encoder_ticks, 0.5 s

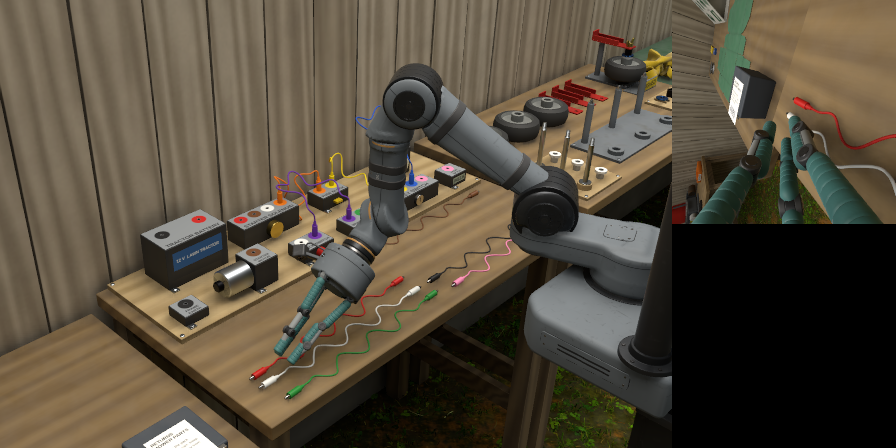R joints -20 -11 47 132 102 65 13, 437 442 53, -2 83 -55, 87 -26 -42, 21. Torso joints 722. Base. Camera -401 1159 937, 61 -61 -50, -70 -71 1
1822,1918,2585,3546,3204,2791,2201,21,722,0,0,2048

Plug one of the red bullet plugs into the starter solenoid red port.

1820,1926,2646,3420,3154,2751,2287,21,722,0,0,2048
